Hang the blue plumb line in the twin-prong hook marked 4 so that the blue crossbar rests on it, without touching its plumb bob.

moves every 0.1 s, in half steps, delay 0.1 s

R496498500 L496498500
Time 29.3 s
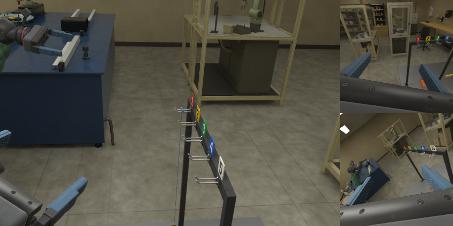C527 R459563340528516595588535468110e474671259 L412578536599516498494525403110e289674533

hold
hold
R494496499
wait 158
L499498498500500500460
L509500492499500503460
L524502485497498507460
L545506474496496512460
L563510466496494517476
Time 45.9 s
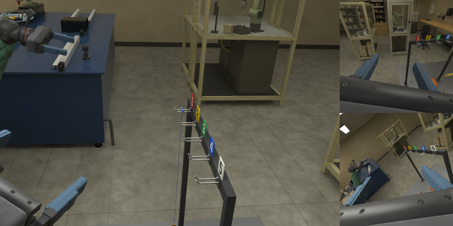C527 R459563340528516595588535468110e474671259 L416579533598520499494523403068e291672533

L578510459496494521500
L587510451495494522500e588456495
L591508449494494525500e597454490
L587508451494492525500e595450486
L588506448494492525500e601446480
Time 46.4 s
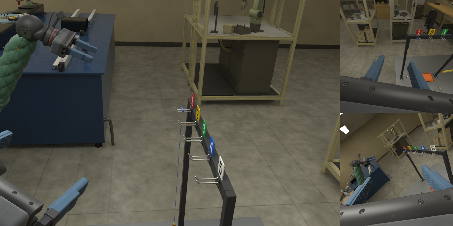C527 R460563340528516595588535468110e474671260 L438582522592538503495518402055e311661533

L588504448493492523500
L587504451493494523500
L589506450494494525500
R496496500 L588506448494492525500
L588506448494492525500e602444449
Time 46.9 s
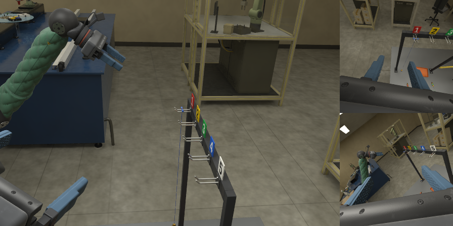C527 R460563340528516595588535468110e474671259 L466585507579561505499511401055e336645526

L590510447493494523500
L589514450493494523500
L588516453494492525500
L583520456496492524500
L576528460495494522500e583462425
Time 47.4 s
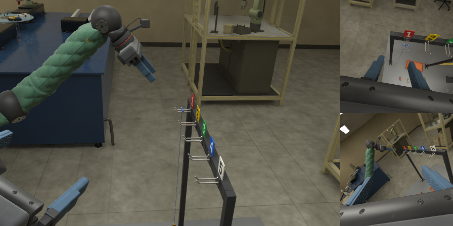C527 R460563340528516595588535468110e474670259 L492590493562578506504505400055e361629512

L567534468493494523500
L550538478493492523500
L530536488494494520500
L516528495495496515500
L504518500498496508500
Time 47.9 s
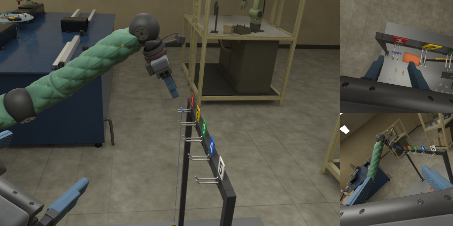C527 R460563340528516595588535468110e474670259 L508600486543590504509500400055e377620496

L498508501500498504500
L496500500
hold
hold
L497496499
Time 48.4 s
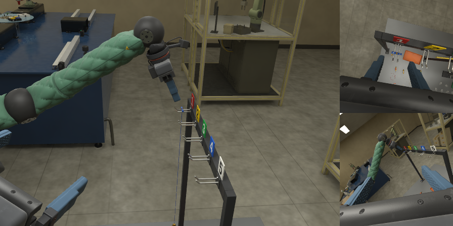C527 R459563340528516595588535468110e474670259 L508602486540591504510500401055e379619494

hold
hold
L491492501
hold
hold
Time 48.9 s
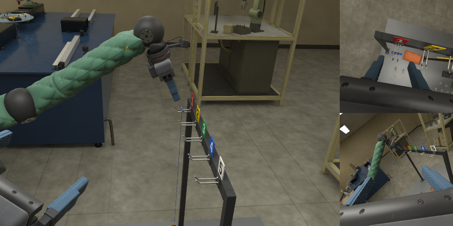C527 R460563340528516595588535468110e474670259 L508602487541591504510500401055e379619494

hold
hold
hold
hold
hold
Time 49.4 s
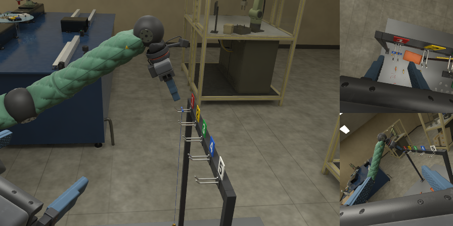C527 R460563340528516595588535468110e474670259 L508602487541591504510500401055e378619494

hold
hold
hold
hold
hold
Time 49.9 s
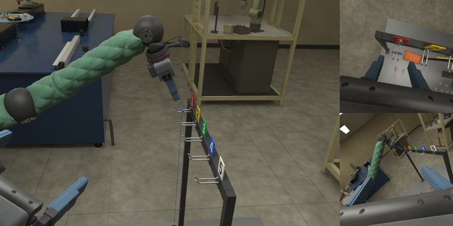C527 R460563340528516595588535468110e474670259 L508602487541591504510500401055e378619494

hold
hold
hold
hold
hold
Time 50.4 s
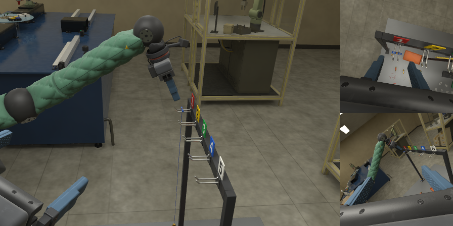C527 R460563340528516595588535468110e474670259 L508602487541591504510500401055e378619494

hold
hold
hold
hold
hold
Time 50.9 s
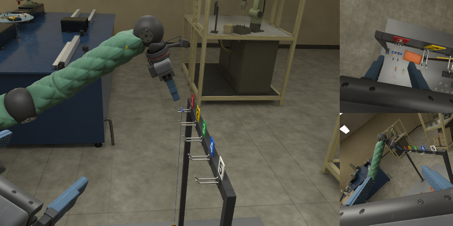C527 R460563340528516595588535468110e474670259 L508602487541591504510500401055e378619494

hold
hold
hold
hold
hold
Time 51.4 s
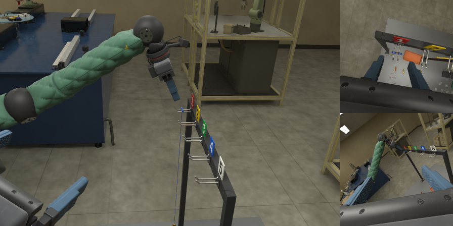C527 R460563340528516595588535468110e474670259 L508602487541591504510500401055e378619494

hold
hold
hold
hold
hold
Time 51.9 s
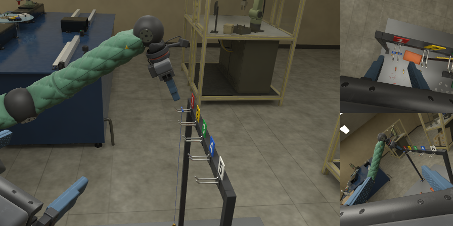C527 R460563340528516595588535468110e474670259 L508602487541591504510500401055e378619494

hold
hold
hold
hold
hold
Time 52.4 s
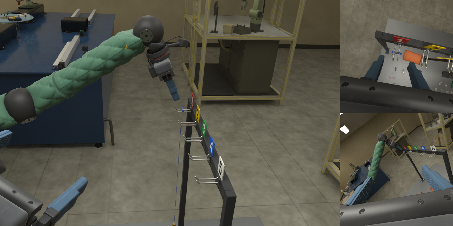C527 R460563340528516595588535468110e474670259 L508602487541591504510500401055e378619494

hold
hold
hold
hold
hold
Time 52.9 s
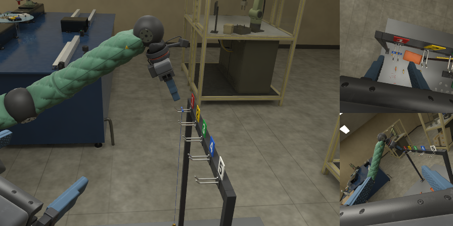C527 R460563340528516595588535468110e474670259 L508602487541591504510500401055e378619494

hold
hold
hold
hold
hold
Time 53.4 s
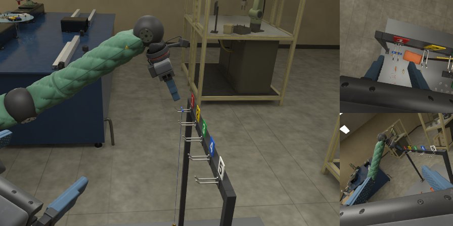C527 R460563340528516595588535468110e474670259 L508602487541591504510500401055e378619494

hold
hold
hold
hold
hold
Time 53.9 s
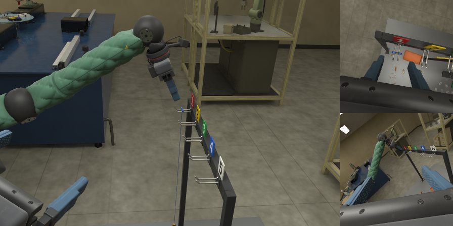C527 R460563340528516595588535468110e474670259 L508602487541591504510500401055e378619494

hold
hold
hold
hold
hold
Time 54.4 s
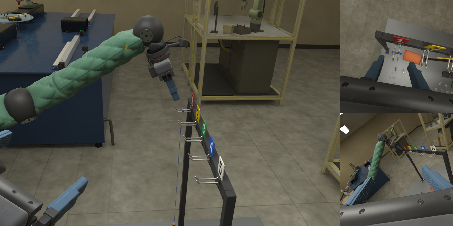C527 R460563340528516595588535468110e474670259 L508602487541591504510500401055e378619494

hold
hold
hold
hold
hold
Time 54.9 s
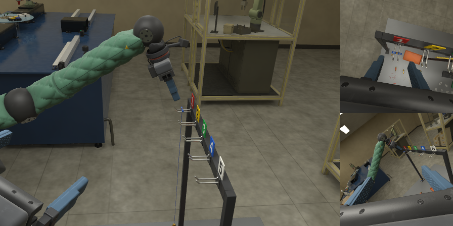C527 R460563340528516595588535468110e474670259 L508602487541591504510500401055e378619494

L497500499
L504512500
L512526500
L515538502498500501500
L518544503
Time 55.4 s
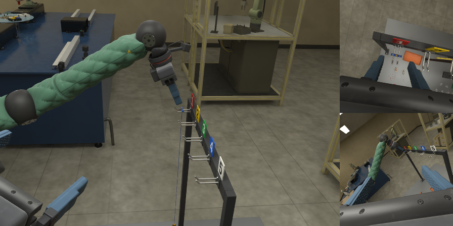C527 R460563340528516595588535468110e474670259 L511606487540591504510500401055e379620494

L515538502
L510528501
L504518500
L499506498e517510478
L496500498e518502480
